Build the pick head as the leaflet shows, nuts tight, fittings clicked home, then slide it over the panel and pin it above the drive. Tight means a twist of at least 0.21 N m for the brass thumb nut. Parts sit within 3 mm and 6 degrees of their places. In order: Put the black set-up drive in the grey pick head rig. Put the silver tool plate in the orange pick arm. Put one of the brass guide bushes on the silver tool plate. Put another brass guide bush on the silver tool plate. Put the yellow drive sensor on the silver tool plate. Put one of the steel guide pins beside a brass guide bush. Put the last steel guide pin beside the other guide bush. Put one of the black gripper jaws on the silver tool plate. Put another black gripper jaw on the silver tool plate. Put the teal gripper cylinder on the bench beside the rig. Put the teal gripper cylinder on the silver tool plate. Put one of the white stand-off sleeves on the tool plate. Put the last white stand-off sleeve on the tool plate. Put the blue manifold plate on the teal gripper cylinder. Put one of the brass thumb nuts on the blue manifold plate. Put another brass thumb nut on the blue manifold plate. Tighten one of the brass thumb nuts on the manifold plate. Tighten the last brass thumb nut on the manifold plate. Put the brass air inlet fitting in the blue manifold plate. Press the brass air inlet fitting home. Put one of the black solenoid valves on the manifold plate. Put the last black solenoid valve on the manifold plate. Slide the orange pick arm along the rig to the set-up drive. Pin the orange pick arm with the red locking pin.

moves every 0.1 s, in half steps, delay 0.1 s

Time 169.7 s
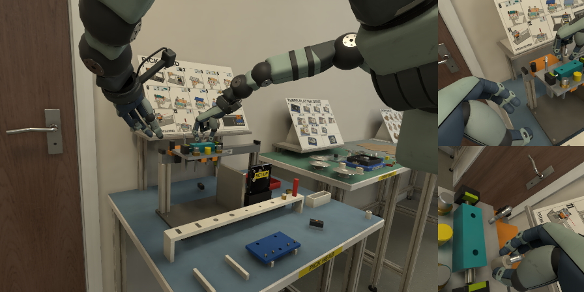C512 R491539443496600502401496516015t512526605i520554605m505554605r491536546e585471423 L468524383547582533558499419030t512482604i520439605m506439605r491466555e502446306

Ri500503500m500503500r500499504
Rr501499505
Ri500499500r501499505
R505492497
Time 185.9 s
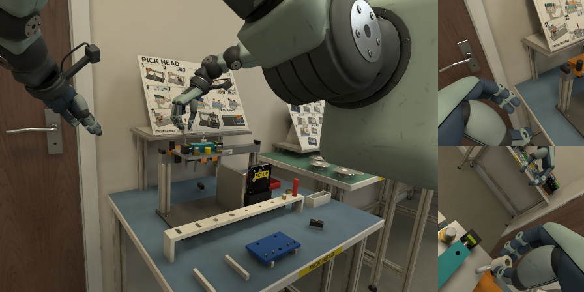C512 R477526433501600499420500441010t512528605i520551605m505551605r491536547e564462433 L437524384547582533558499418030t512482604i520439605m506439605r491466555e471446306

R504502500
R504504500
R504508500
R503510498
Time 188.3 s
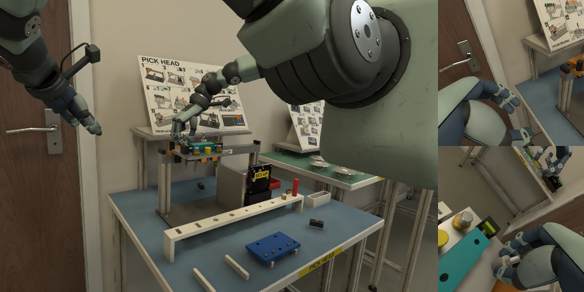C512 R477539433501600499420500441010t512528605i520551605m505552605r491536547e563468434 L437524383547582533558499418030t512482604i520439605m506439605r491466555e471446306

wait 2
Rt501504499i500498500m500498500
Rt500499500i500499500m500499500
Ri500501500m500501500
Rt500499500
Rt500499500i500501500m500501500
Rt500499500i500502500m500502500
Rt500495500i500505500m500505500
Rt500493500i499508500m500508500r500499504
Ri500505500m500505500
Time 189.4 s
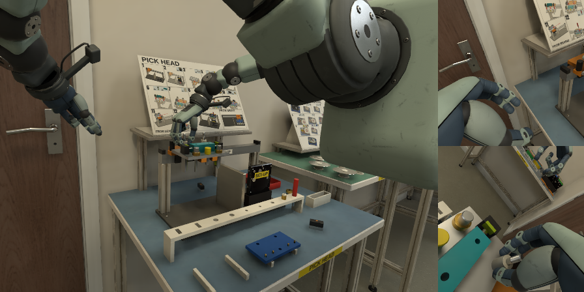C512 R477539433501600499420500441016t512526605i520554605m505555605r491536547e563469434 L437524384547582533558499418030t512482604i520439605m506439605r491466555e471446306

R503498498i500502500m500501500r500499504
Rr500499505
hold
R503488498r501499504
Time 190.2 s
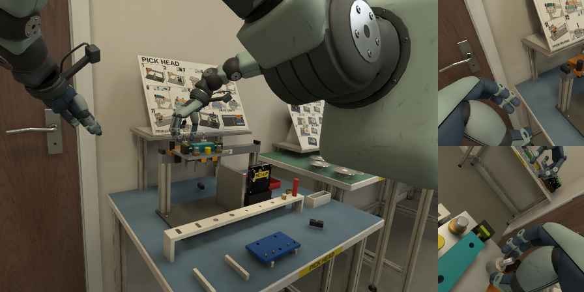C512 R477534433501600499418501442026t512520605i520559605m505559605r492533555e564465434 L437525384547582533558499418030t512482604i520439605m506439605r491466555e471446306

R557476460500546500500e560436516
R582488462500552500500
R596498474500554500500
R602510492500554500500
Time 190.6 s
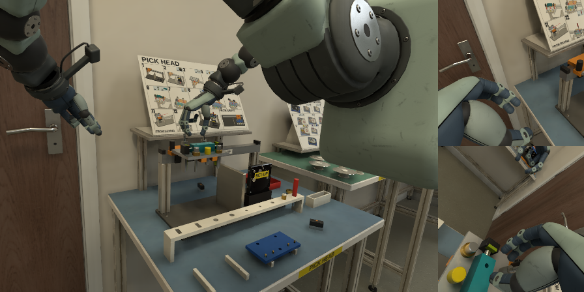C512 R490530426501600500403501475026t513520605i520559605m505559605r492533555e580449438 L437524383547582533558499418030t512482604i520439605m506439605r491466555e471446306

R604516507500552500500
R602524519500550500500
R598530529499550498500
R592540534499550498500
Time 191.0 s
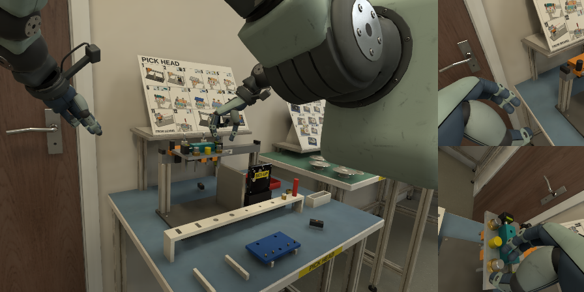C512 R508533428500600500400500508026t513520605i520559605m505559605r492533555e590444440 L437524384547582533558499418030t512482604i520439605m506439605r491466555e470446307

R584550537501550497500
R577560536502550499500
R569570534502550499500e482532517
R559582526499548498500
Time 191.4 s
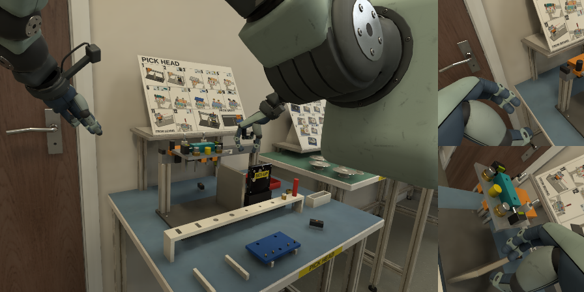C512 R526543435500600500410501543026t513520605i520559605m505559605r492533555e595445442 L437524384547582533558499418030t512482604i520439605m506439605r491466555e470446307

R547588517499546498500
R537582508502542499500
R531570501502536499500
R527552498500528500500
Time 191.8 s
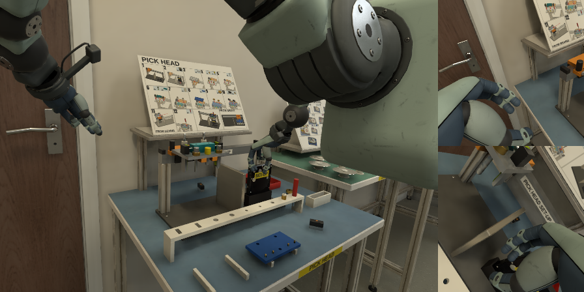C512 R536560440501600499429501570026t513520605i520559605m505559605r492533555e584455444 L437524384547582533558499418030t512482604i520439605m506439605r491466555e470446307

R524532498500520500500
R518516499501512502500
R509506499
hold
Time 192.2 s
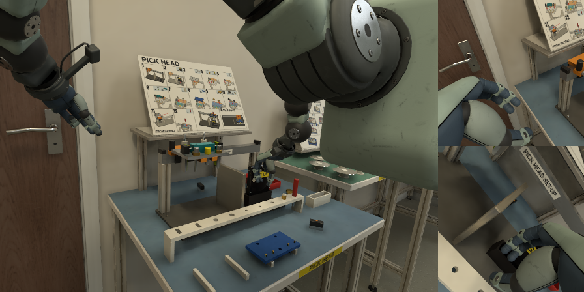C512 R540568440500600500441501581026t513520605i520559605m505559605r492533555e576461443 L437524384547582533558499418030t512482604i520439605m506439605r491466555e471446306

hold
hold
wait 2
B493505500
B482513500
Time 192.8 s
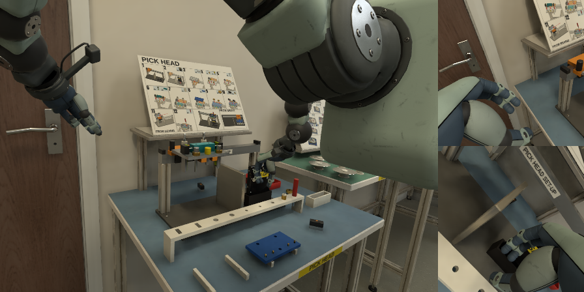C512 R540568440500600500441501581026t513520605i520559605m505559605r492533555e576461443 L437524384547582533558499418030t512482604i520439605m506439605r491466555e471446306

R503498494502500499500 B469522499
R504494486 B460529500
B453534500
B451536500
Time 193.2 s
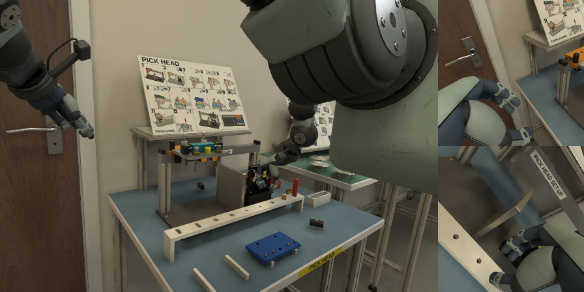C512 R540569427501600500441501581026t513520605i520559605m505559605r492533555e576461428 L437524371547582532558499418030t512482604i520439605m506439605r491466555e471446292

B453535499
R501502506 B460530499
B470522499
B482513500
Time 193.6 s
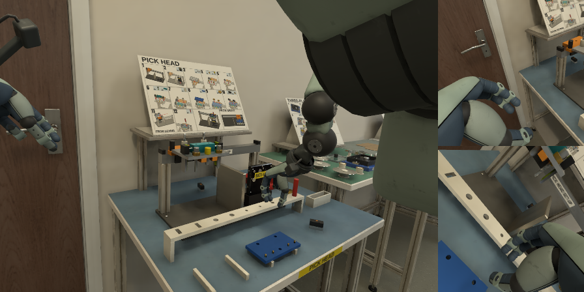C512 R540568399501600501441500581026t513520605i520559605m505559605r492533555e576461402 L436524343547582533558500418030t512482604i520439605m506439605r491466555e470446266

hold
hold
hold
hold
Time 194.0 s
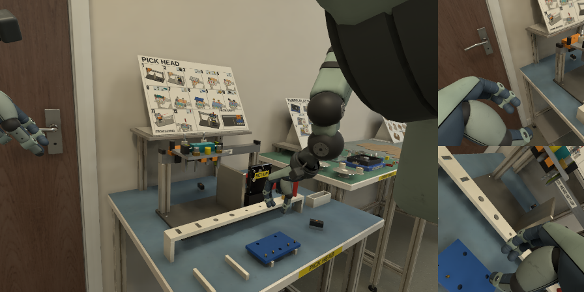C512 R540568397501600500441500581026t513520605i520559605m505559605r492533555e576461400 L436524341547582533558499418030t512482604i520439605m506439605r491466555e470446264

hold
hold
hold
hold
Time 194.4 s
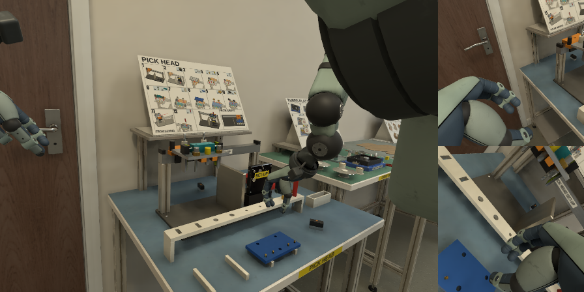C512 R539568396501600500441500581026t513520605i520559605m505559605r492533555e575461399 L436524340547582533558499418030t512482604i520439605m506439605r491466555e470446264

hold
hold
R503514501t500499500i500501500m501501500
R503534501t500496500i500504500m501505500
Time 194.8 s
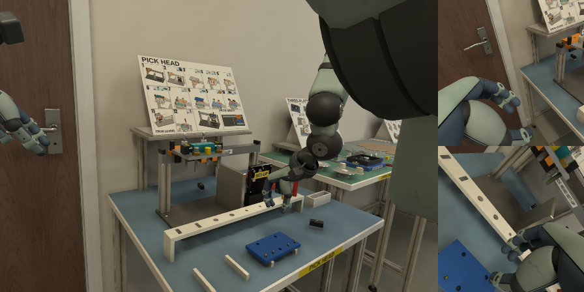C512 R540569397501600500441501581026t513520605i520559605m505559605r492533555e576461399 L436525341547582532558499418030t512482604i520439605m506439605r491466555e470446264

R504558502t500492500i500508500m500508500
R506576503t500490500i500510500m500510500
R510576501t500489500i500511500m500511500
R510564497t500488500i500511500m500511500
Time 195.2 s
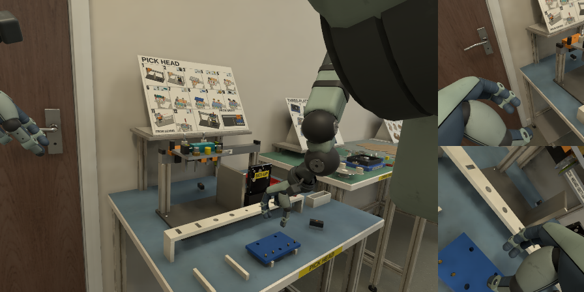C512 R540580397501600500441501581040t513513605i520566605m505566605r492533555e573471401 L436524341547582533558499418030t512482604i520439605m506439605r491466555e470446264

R507546496t500488500i500511500m500512500
R502530496t500488500i500511500m500512500
Rt500490500i500509500m500509500
hold
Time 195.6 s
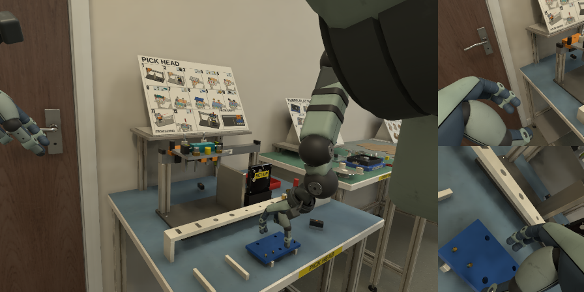C512 R541591397501600500441501581073t513497605i520582606m505582605r492533555e570481402 L436524341547582533558499418030t512482604i520439605m506439605r491466555e470446264

R503500501
Rm500501500
hold
hold
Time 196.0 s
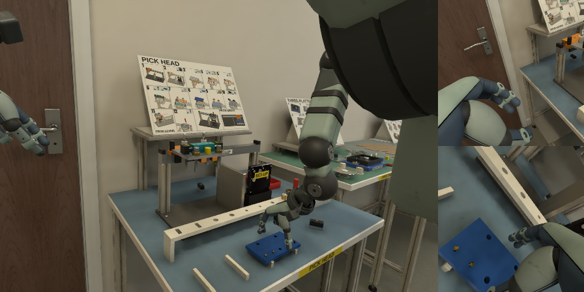C512 R541591397501600500441501581080t513493604i520585606m505585605r492533555e571481402 L436524341547582533558499418030t512482604i520439605m506439605r491466555e470446264

hold
R501498497
hold
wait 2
R503512501
